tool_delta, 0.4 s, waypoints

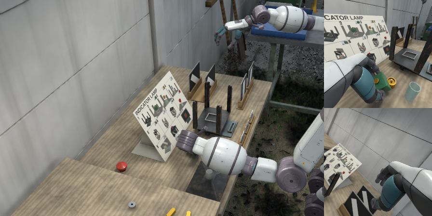R 295 933 1930, -43 90 -1, -90 -43 -1, 53, tips 22 22 153, 33 94 155, 9 95 154. L 76 1219 1398, 38 87 31, 58 3 -81, 50, tips 21 -21 153, 34 -92 154, 9 -92 154. Base. Camera 2029, -4 57 82, 100 6 0

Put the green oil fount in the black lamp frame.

R500500500500500500501t500500500i500500500m500500500 L614476399506486488485t502478496i499511498m500511497 B500500500
